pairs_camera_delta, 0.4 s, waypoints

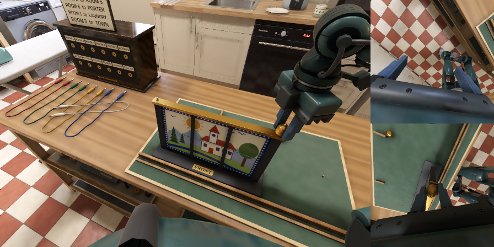R 225 14 408, 0 71 71, 17 70 -69, 26. L -420 53 235, 0 71 71, 98 -14 14, 110. Base. Head -11 45. Camera 1339, 0 -71 -71

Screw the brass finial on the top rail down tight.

R: position x=-1 y=-1 z=+1 rotation rx=+0.0 ry=-23.6 rz=-23.6 grip=+15 | L: position x=+0 y=+0 z=+0 | base forward=+0 left=+0 turn_left=+0.0 | head pan=+0.1 tilt=+0.0
